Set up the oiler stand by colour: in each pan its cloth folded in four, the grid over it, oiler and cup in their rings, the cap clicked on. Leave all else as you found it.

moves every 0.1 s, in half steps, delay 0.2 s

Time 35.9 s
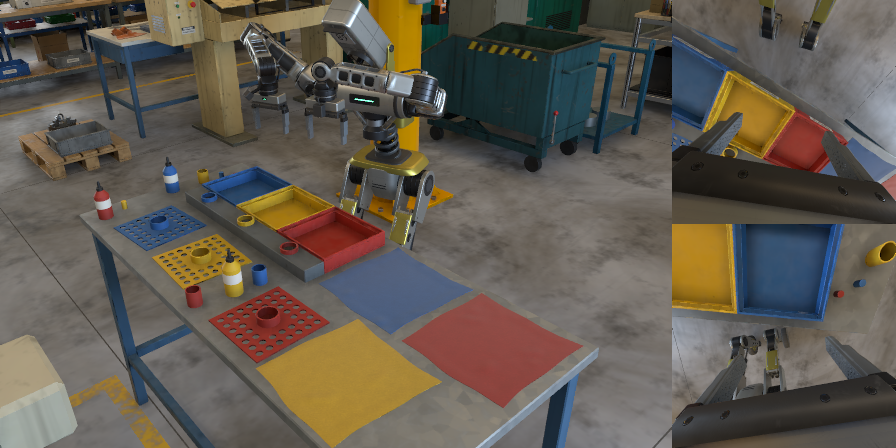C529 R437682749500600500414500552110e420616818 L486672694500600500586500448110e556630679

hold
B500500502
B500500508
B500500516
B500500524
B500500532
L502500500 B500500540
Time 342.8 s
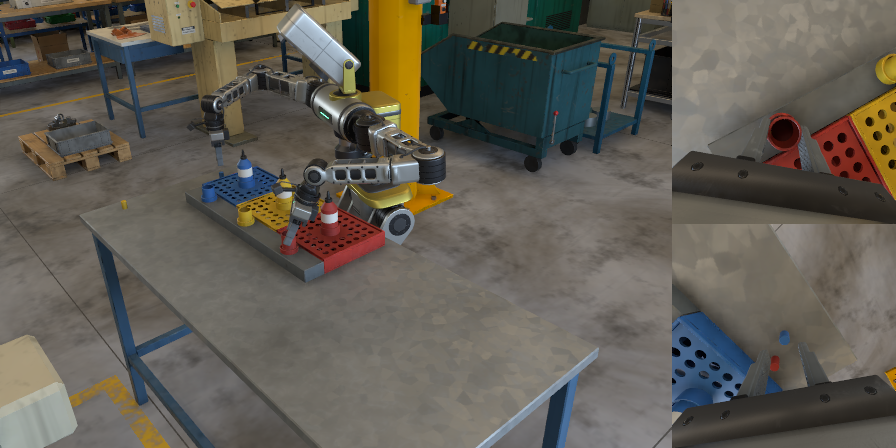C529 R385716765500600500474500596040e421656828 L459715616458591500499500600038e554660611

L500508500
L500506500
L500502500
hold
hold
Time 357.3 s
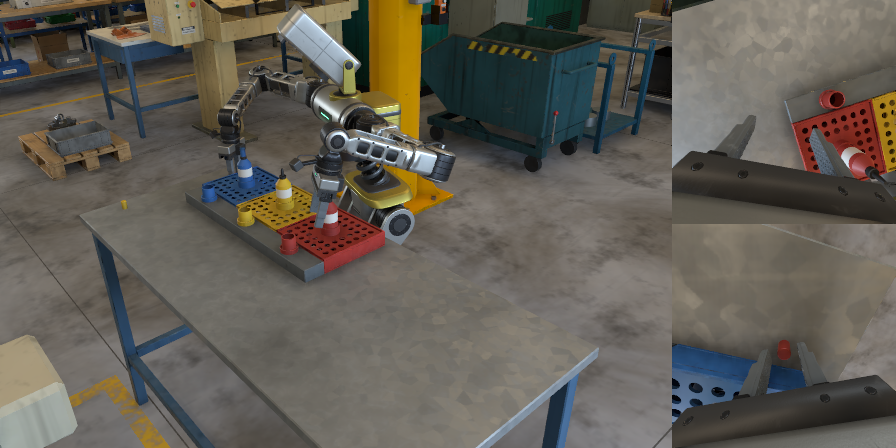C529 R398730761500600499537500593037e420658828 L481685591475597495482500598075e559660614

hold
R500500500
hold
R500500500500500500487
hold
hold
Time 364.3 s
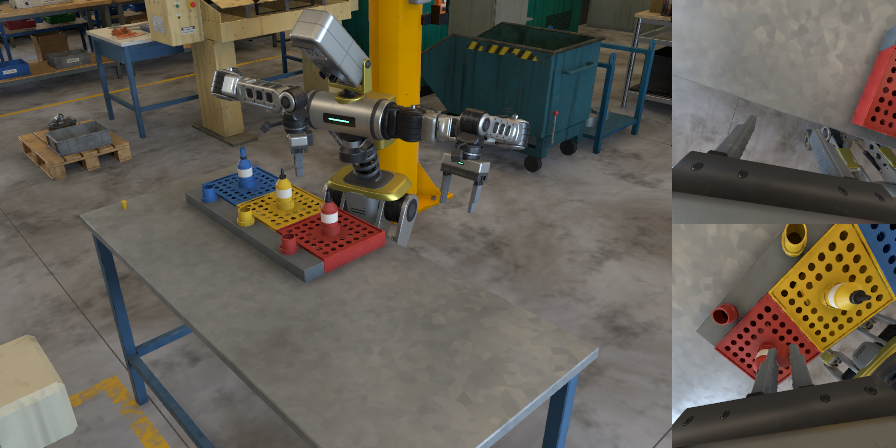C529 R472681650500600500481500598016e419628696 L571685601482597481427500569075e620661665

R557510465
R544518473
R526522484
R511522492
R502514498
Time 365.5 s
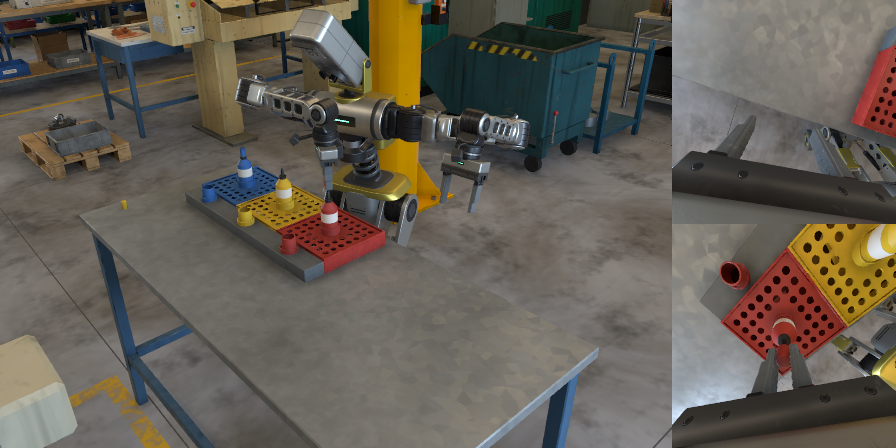C529 R488686640501600499482501598016e433631687 L571685601482597481427500569075e620661665

R500514500
R500512502
R498514500
R498514500
R500514500
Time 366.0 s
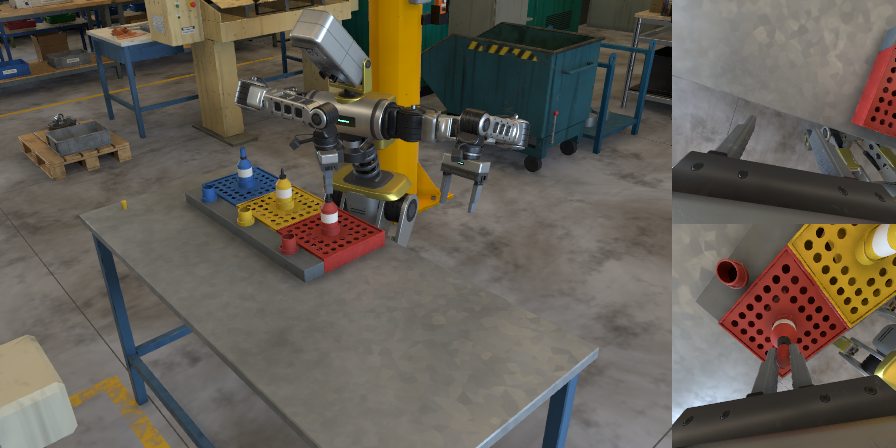C529 R488690640501600499481501598016e433633687 L571685601482597481427500569075e620661665

R500510500
R500510500
R500510500
R500508500
R500508500
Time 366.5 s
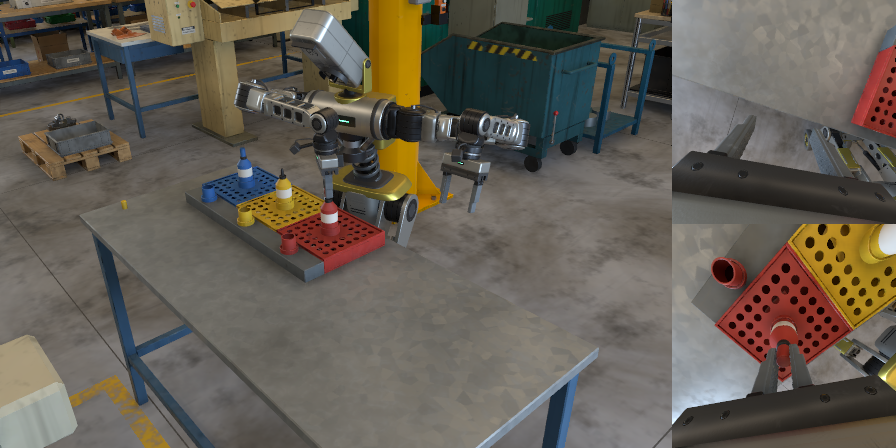C529 R488693640501600499482501598016e432634686 L571685601482597481427500569075e620661665

R500512500
R500514500
R500516500
hold
hold
R498510500
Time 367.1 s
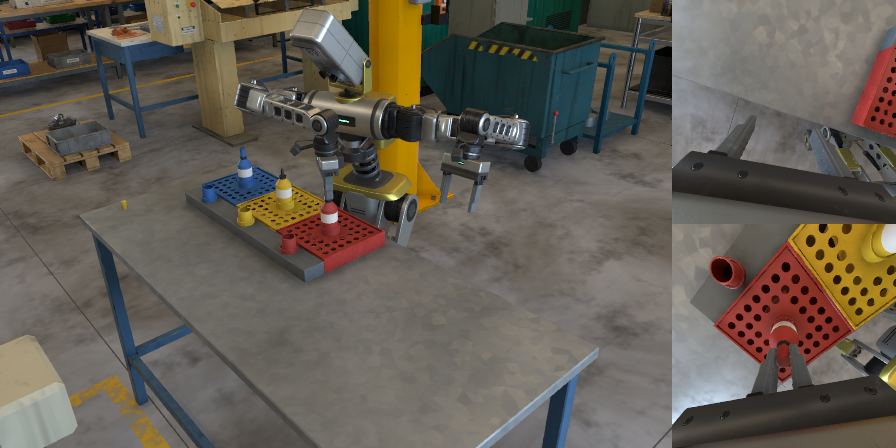C529 R488694640501600499482501598016e432634686 L571685601482597481427500569075e620660665

R498504500
R500500500
R500494500
R500492500
R500490500
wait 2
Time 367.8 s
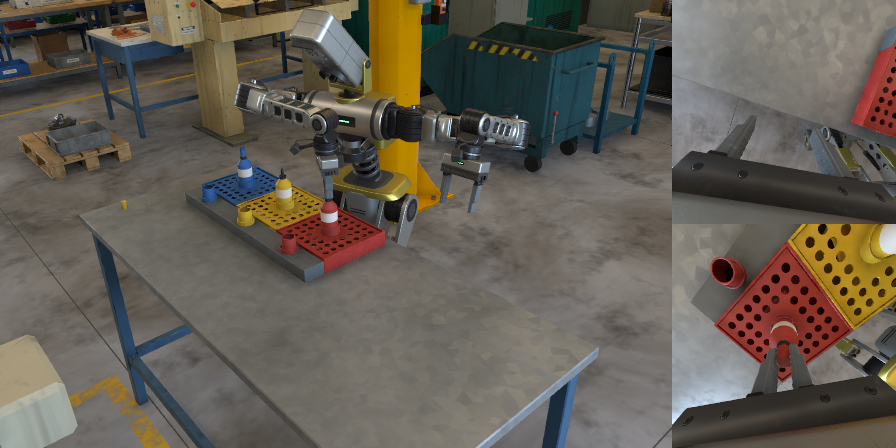C529 R488693640501600500481501598016e432634687 L571685601482597481427500569075e620661665

hold
R500502500
R500504500
R500506500
R500506500
R500504500
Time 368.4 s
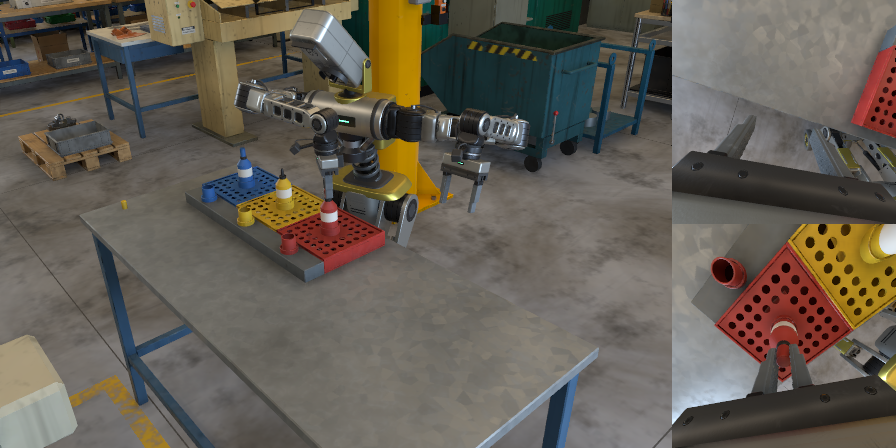C529 R488693640501600499482501598016e432634686 L571685601482597481427500569075e620661665

hold
hold
R500500500500500500510
hold
hold
hold
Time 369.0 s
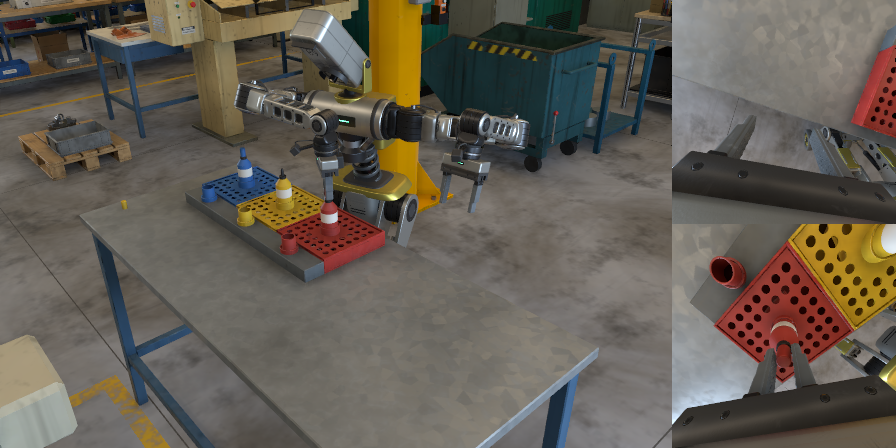C529 R488694640501600499482501598026e432634686 L571685601482597481427500569075e620661665

R500500500500500500514
hold
hold
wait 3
R500482500
R498460500
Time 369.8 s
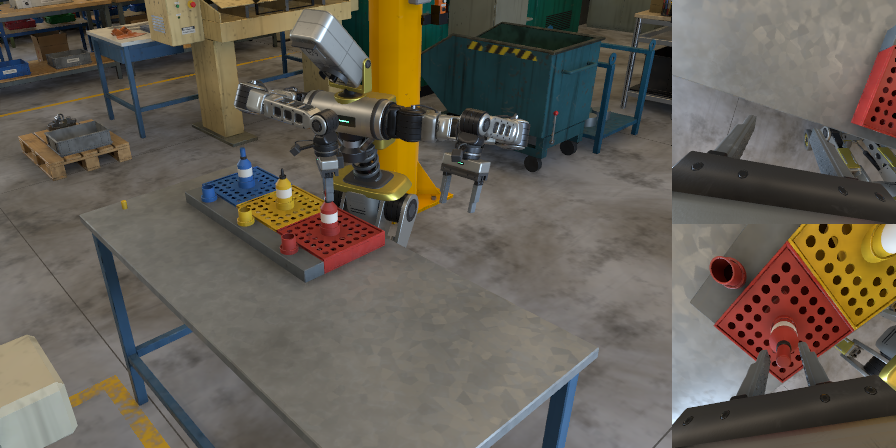C529 R488694640501600499482501598040e432634686 L571685601482597481427500569075e620661665

R489442506
R471436511
R445456521
R420482531
R409498537500500502500e425494548
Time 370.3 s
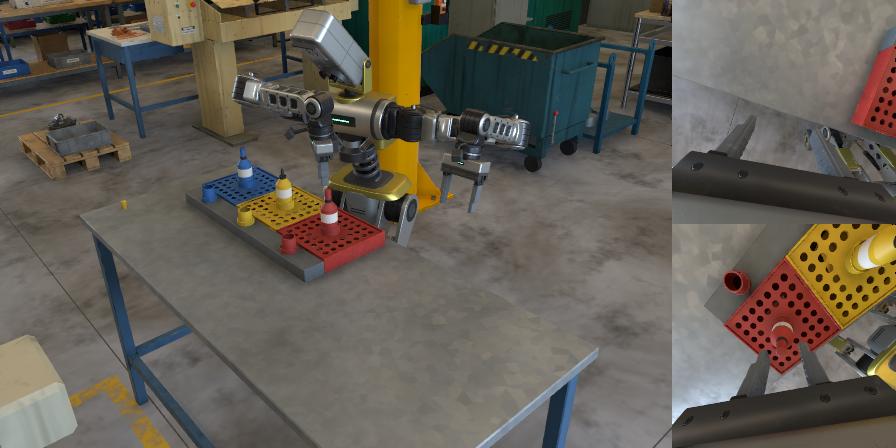C529 R482681643501600499482501598040e427629691 L571685601482597481427500569075e620661665

R407502537e427496552
R409502537501498504500e432502555
R409504537501498504500e438504556
R409502537501498506500
R409500537499498506500
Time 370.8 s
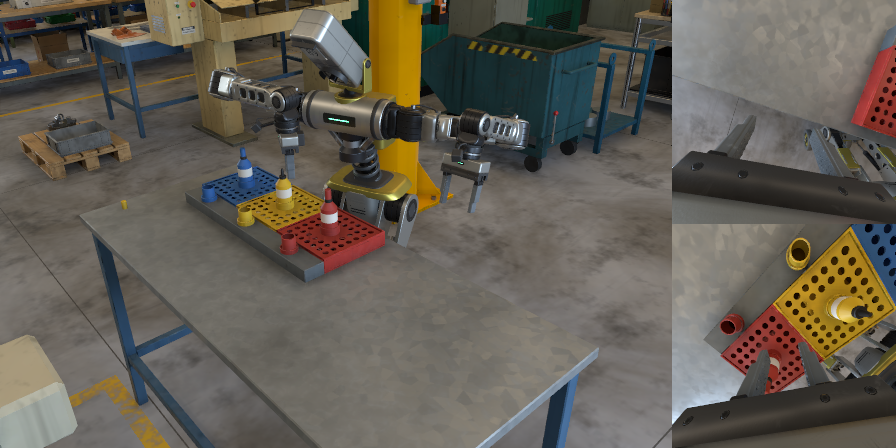C529 R456681652499600499481501598040e407629706 L571685601482597481427500569075e620661665

R407502537499498506500
R407504537
R408504535501498504500
R409506537501498506500
R409512537499498506500e470516565
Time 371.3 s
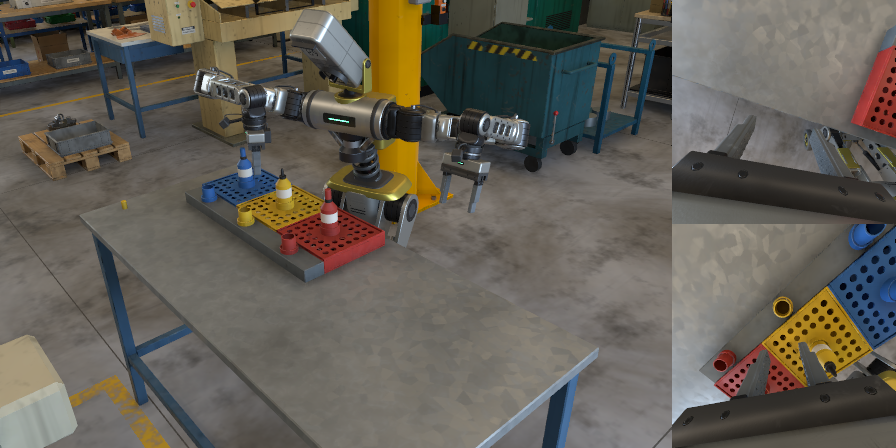C529 R430681662494600498479501598040e393633723 L571685601482597481427500569075e620661665

R409516537499498506500e472518567
R411520538499498506500e476524565
R413524538501500506500e479526562
R413524538501498506500
R413522538499498506500
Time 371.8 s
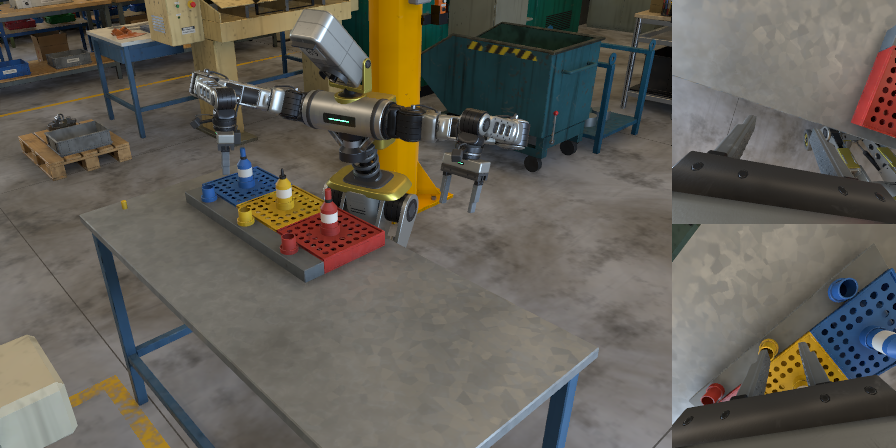C529 R406686673489599497477501597040e386639742 L571685601482597481427500569075e620661665

R411524540499498506500
R411524538499498506500
R413524538
R413524538499500504500
R411524538499498506500
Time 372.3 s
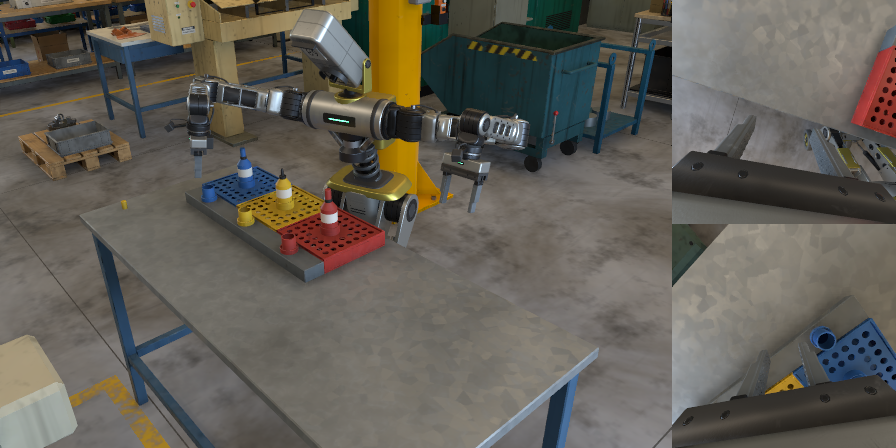C529 R381693683485599496475500597040e383647757 L571685601482597481427500569075e620661665

R411524538499498506500e504512538
R413522538499498506500
R413520538
R413524538
R411524538500500502500
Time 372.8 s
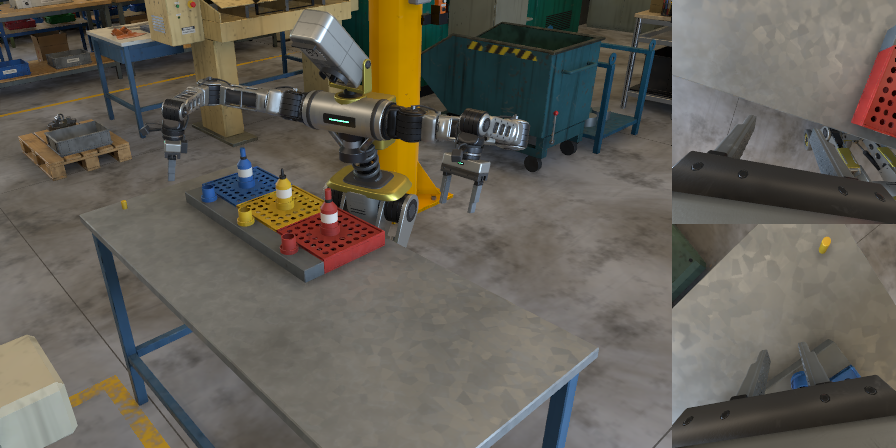C529 R357699694481598494473500596040e384652767 L571685601482597481427500569075e620661665

R411524538
R413522538
R413522538
R413524536
R414532534
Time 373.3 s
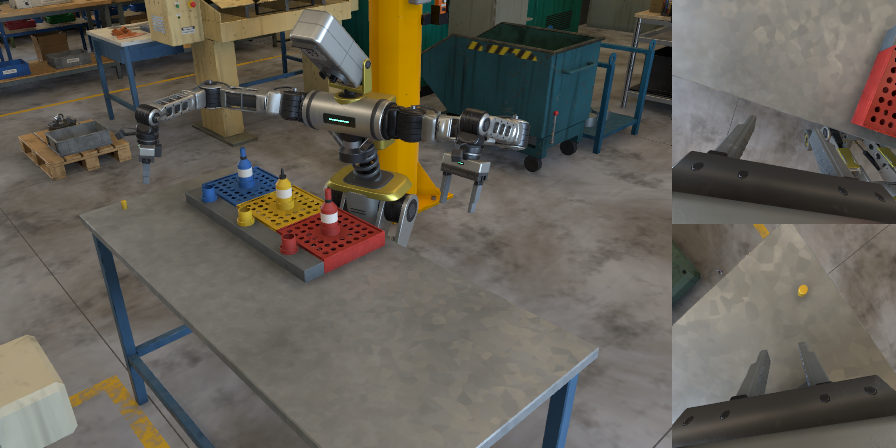C529 R332706705480598495473500596040e384655767 L571685601482597481427500569075e620661665

R421540529
R442558517e494510460
R462574504
R477572497
R487562494
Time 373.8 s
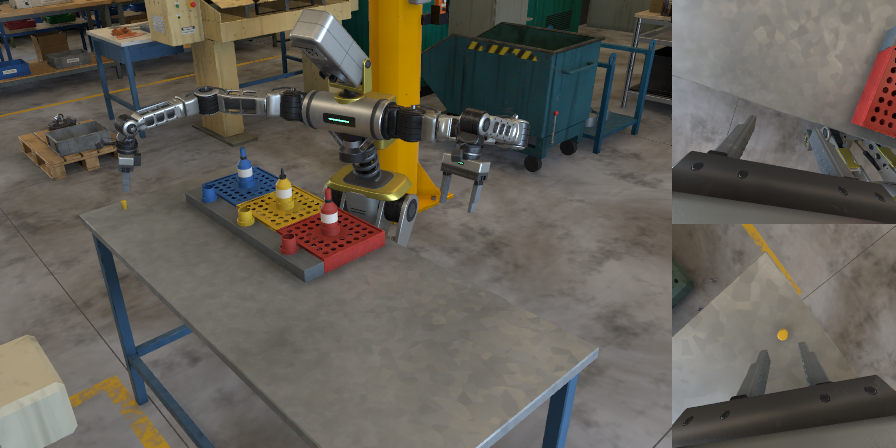C529 R314719711480598495473500596040e382658757 L571685601482597481427500569075e620660665

R491544495
R493532497
R496516499
R500506498
hold
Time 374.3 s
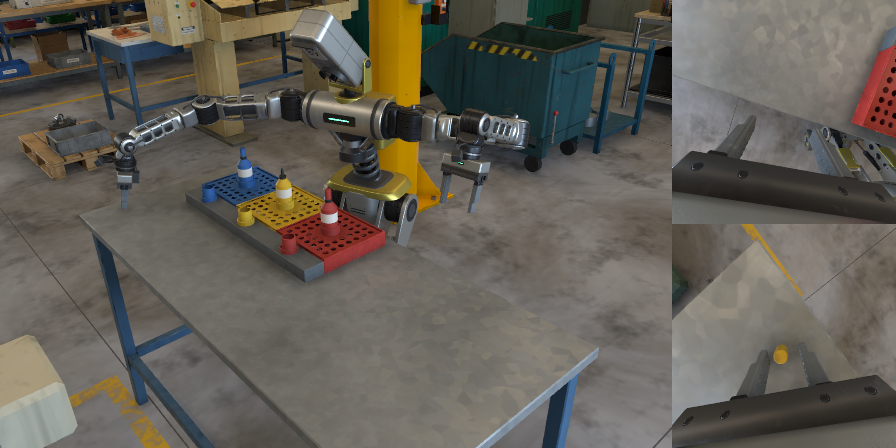C529 R311731710480598494473500596040e382663752 L571685601482597481427500569075e620660665

hold
R502500498500500500491
R501500494500500500482
hold
hold
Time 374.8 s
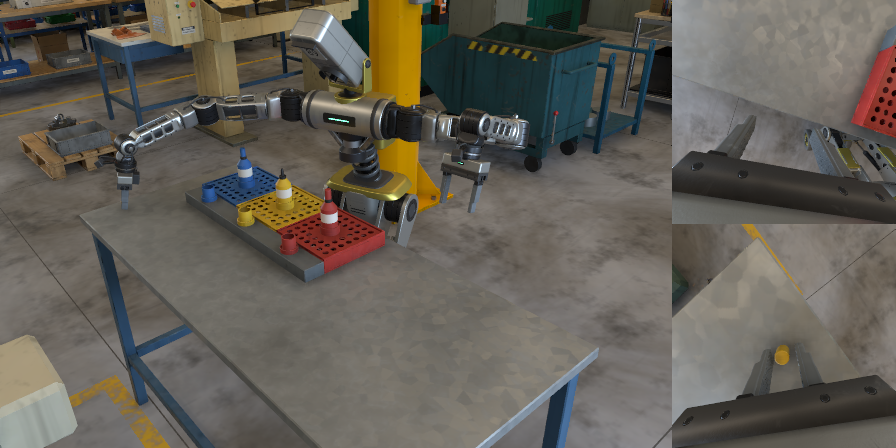C529 R312731710480598494473500596022e382663752 L571685601482597481427500569075e620660665

hold
R500500500500500500487
hold
hold
hold
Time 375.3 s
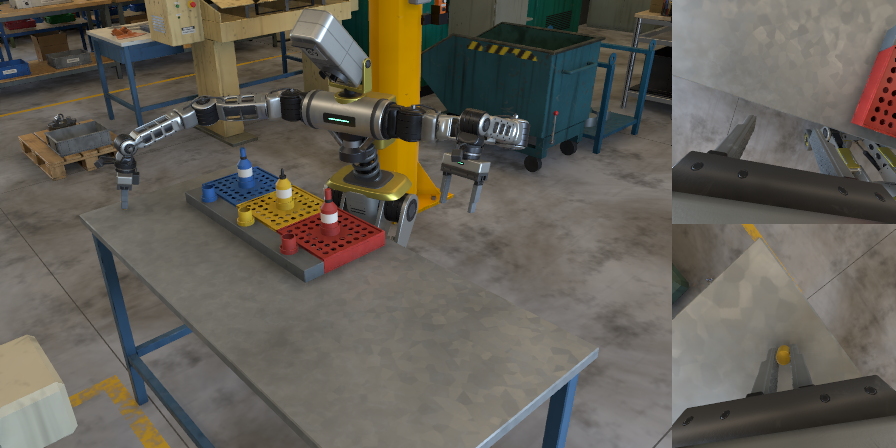C529 R312731709480598494473500596016e382663751 L571685601482597481427500569075e620660665

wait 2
R502482502
R502460502
R502436502
R508422501
R526418498500502500500
R545422493500504500500
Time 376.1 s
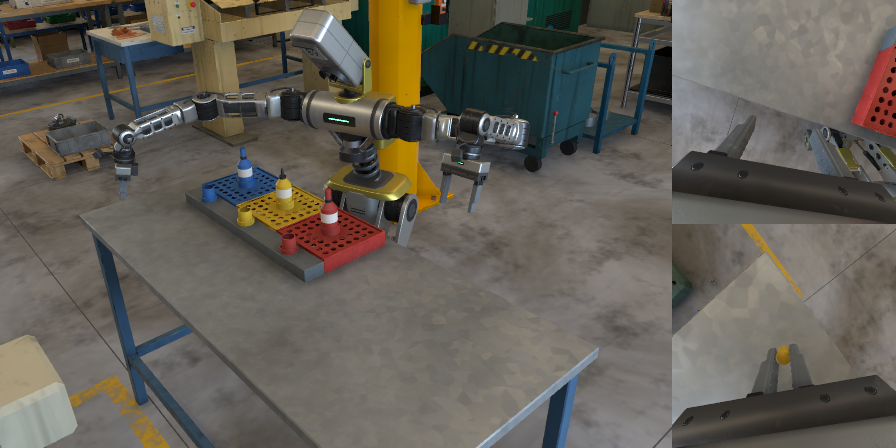C529 R313718710480598494473500596016e382658755 L571685601482597481427500569075e620660665

R567438487
R584456481500504498500
R592468479500504498500
R594472479500504498500
R596474479500504498500e508490525
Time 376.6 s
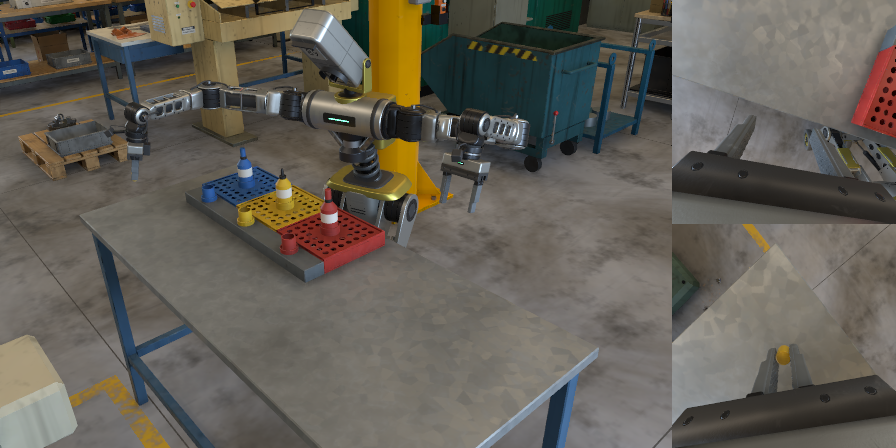C529 R332702706479598495477500597016e384654768 L571685601482597481427500569075e620660665

R596474479502504498500e504492514
R596472479502506498500e503494508
R596474479
R596472477500504498500
R596472477500504498500
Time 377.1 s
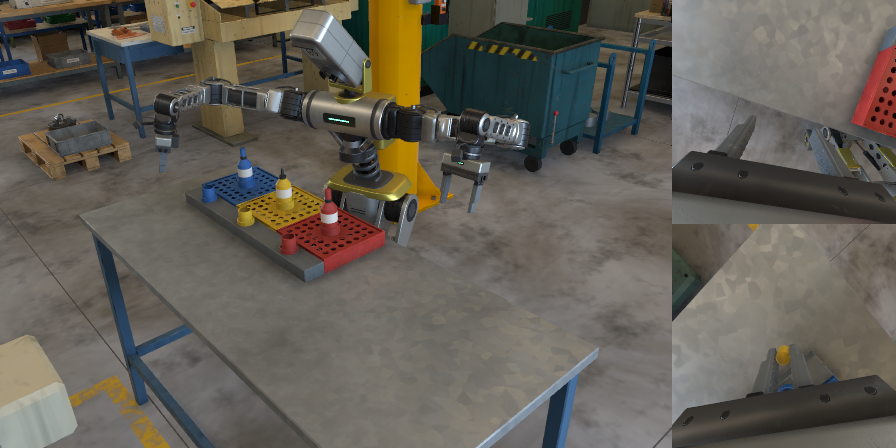C529 R357695701479598496481500598016e385653772 L571685601482597481427500569075e620661665

R596472477500504498500
R596474479502504498500
R596474479502504498500
R596476477500504498500
R598480479500504498500e500464460
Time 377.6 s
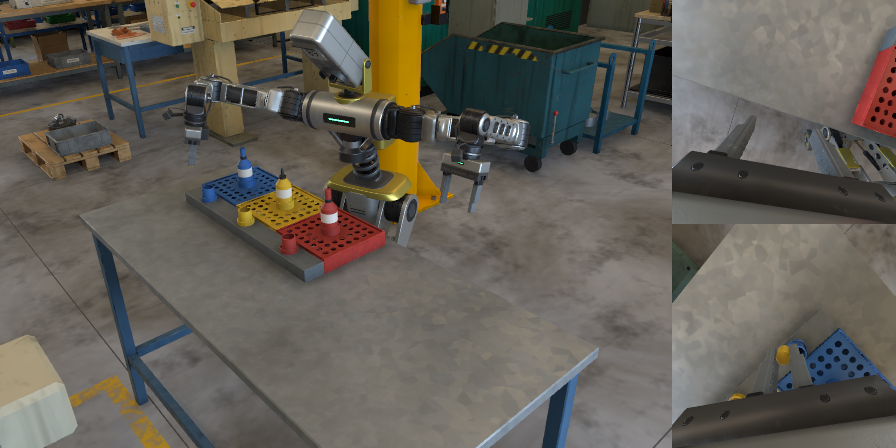C529 R383687695479598497485500599016e385648767 L571685601482597481427500569075e620661665

R598486481500504498500
R598490481500504498500
R600494482502504498500
R600496482502504498500
R600496482500504498500e519456430
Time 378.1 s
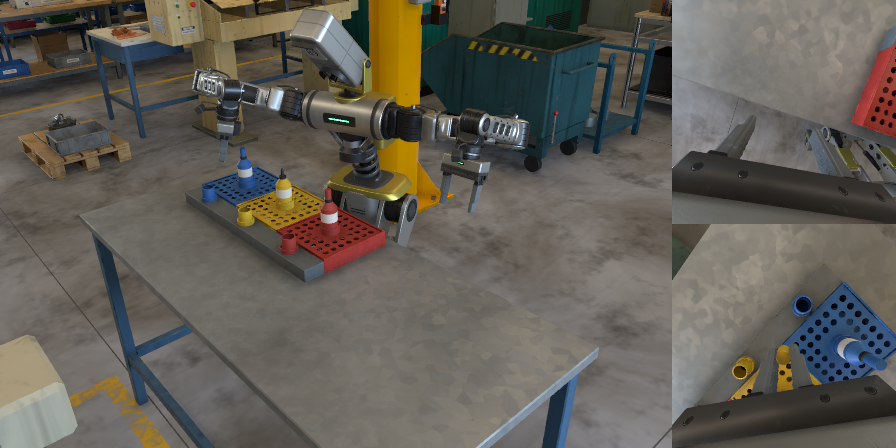C529 R410683690479598498489500599016e385639753 L571685601482597481427500569075e620660665

R600496482
R598496482
R595496483
R591498484
R577506486e541470439
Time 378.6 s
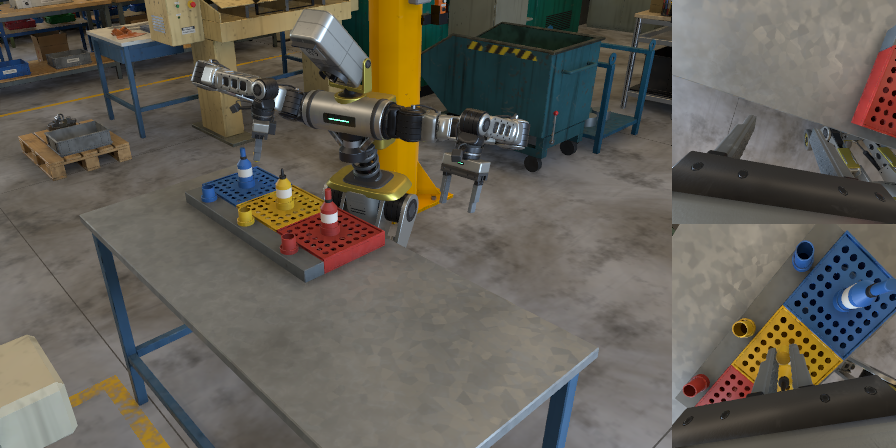C529 R437682685479598498491500600016e393627732 L571685601482597481427500569075e620660665

R559516489
R535522492
R515524496
R504516499
hold
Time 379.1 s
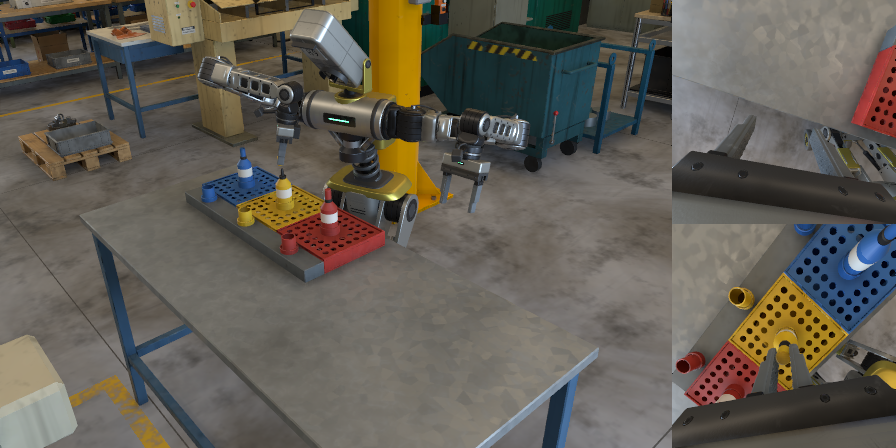C529 R451686683479598498491500600016e400624720 L571685601482597481427500569075e620661665

R500500500
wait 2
R502502500
R502506500
R502510500
R502512500
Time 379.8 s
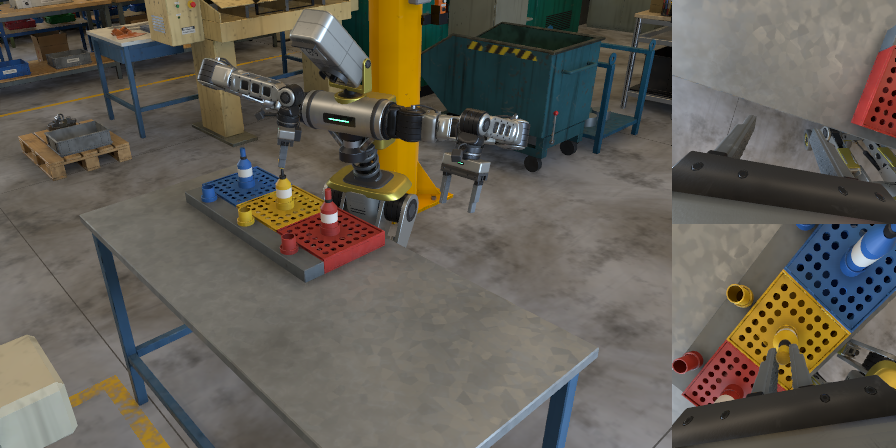C529 R451687683479598498491500600016e400624719 L571685601482597481427500569075e620661665

R500514500
R500514500
R500514500
R500512500
R500512500
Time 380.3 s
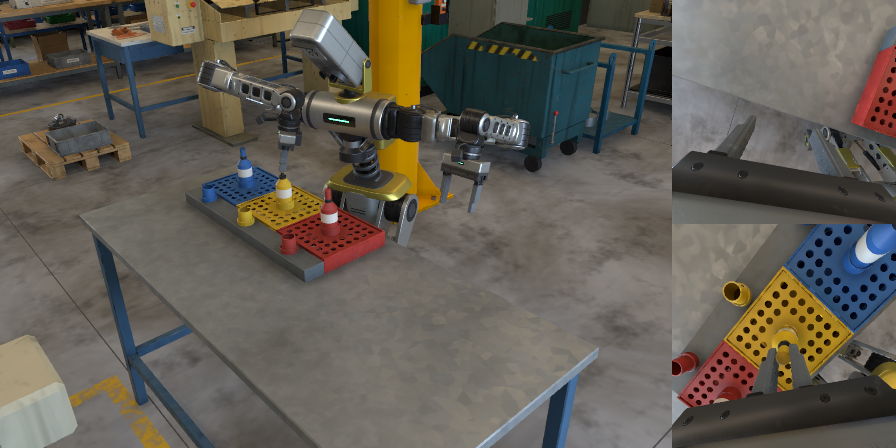C529 R451691683479598498491500600016e400626718 L571685601482597481427500569075e620661665

R500510500
R500508500
R500508500
R500510500
R500514500
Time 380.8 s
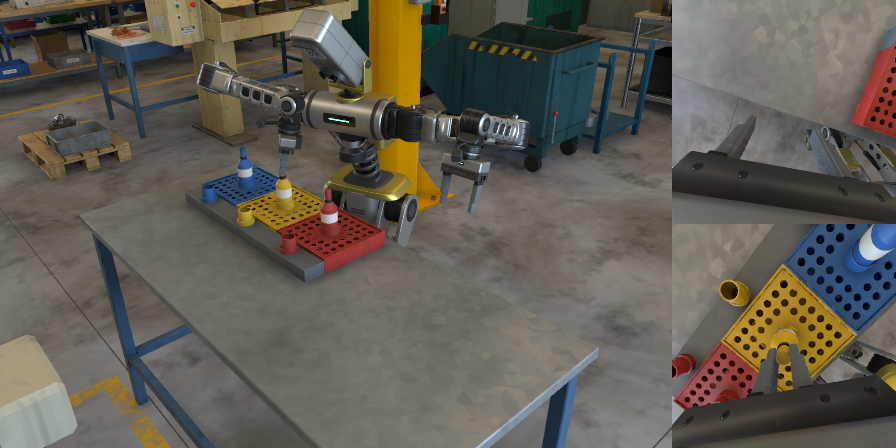C529 R451693683479598498491500600016e400627717 L571685601482597481427500569075e620660665

R498514500
R498516500
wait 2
R500510500
R500504500
R500498500
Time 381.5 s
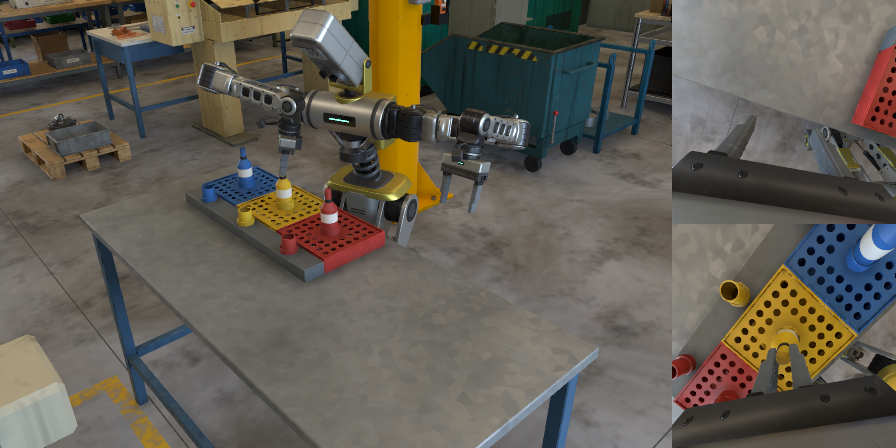C529 R451693683479598497491501600016e400627717 L571685601482597481427500569075e620661665

R500494500
R500490500
R500490500
hold
hold
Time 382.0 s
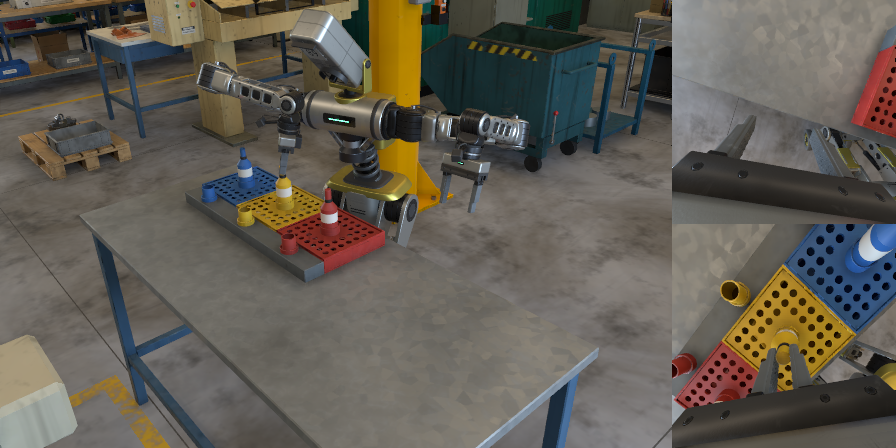C529 R451692683480598498491500600016e400627718 L571685601482597481427500569075e620661665

hold
R500502500
R500506500
R500508500
R500506500
R500504502
R502500500
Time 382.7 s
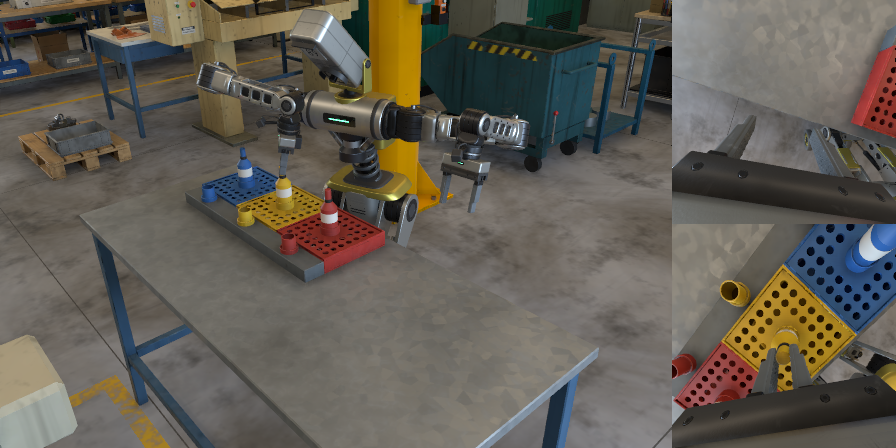C529 R451693683479598498491500600016e399627717 L571685601482597481427500569075e620661665

R500500500
R500500500
R500500500500500500510
R500500500500500500509
hold
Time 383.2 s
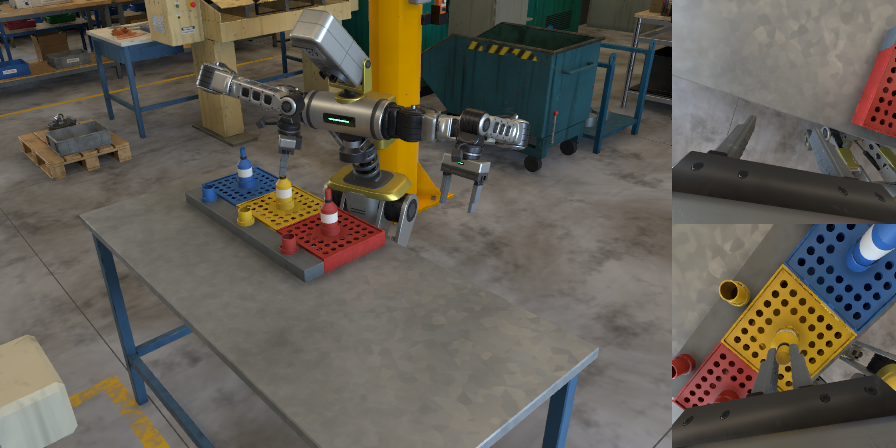C529 R451693683479598498491500600016e399627717 L571685601482597481427500569075e620661665

hold
R500502500500500500519
hold
R500500500
hold
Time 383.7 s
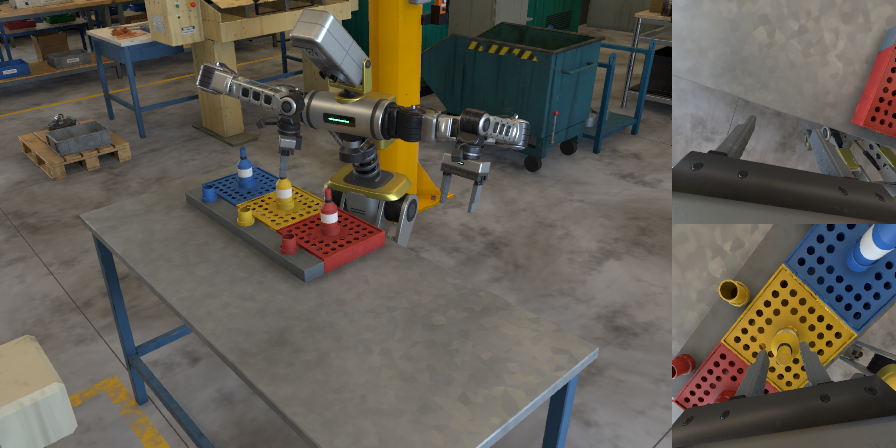C529 R451693683479598498491500600044e399627717 L571685601482597481427500569075e620661665

R500496500
R500482500e505486507
R498462500
R492444503
R481434505
R453446511501500504500
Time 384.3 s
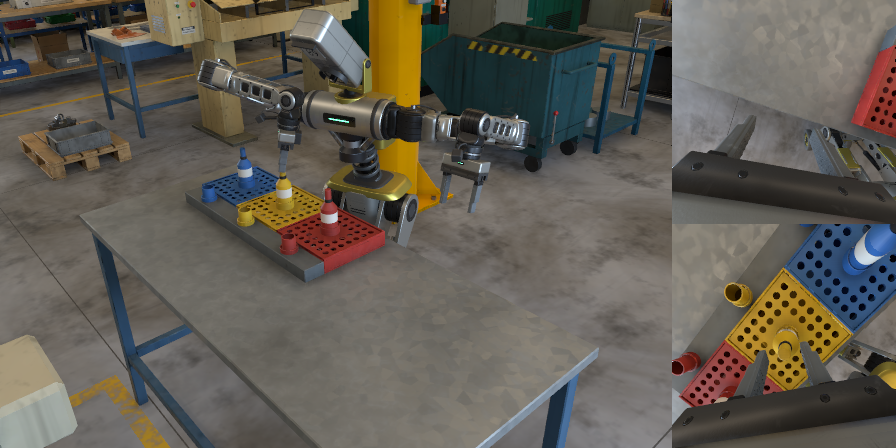C529 R451686683479598498491501600044e400624721 L571685601482597481427500569075e620661665

R428464519501500506511
R413482524499500506500e463518575
R409492524499500508510
R409494524500500510500
R409494524500500510510
